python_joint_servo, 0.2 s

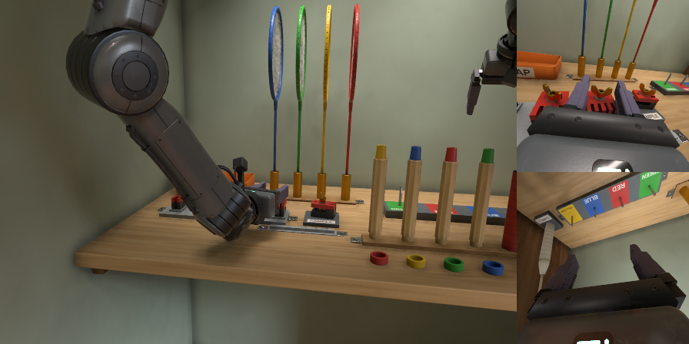R joints -2 19 0 123 -70 -79 88, 460 -256 268, 57 -8 -82, 16 99 2, 94. L joints -11 19 -34 65 29 39 -152, 433 210 71, 97 -26 1, -26 -97 0, 47. Torso joints 534. Base. Camera -450 80 318, 96 18 -22, 19 -98 1
right.servo_j([-0.030, 0.325, 0.001, 2.149, -1.215, -1.375, 1.544])
right.gripper.move(0.094)
left.servo_j([-0.189, 0.325, -0.592, 1.126, 0.500, 0.672, -2.652])
left.gripper.move(0.047)
torso.move(0.534)
base.move(0.000, 0.000, 0.000)

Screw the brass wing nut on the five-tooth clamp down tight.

left.servo_j([-0.212, 0.360, -0.599, 1.208, 0.496, 0.608, -2.653])
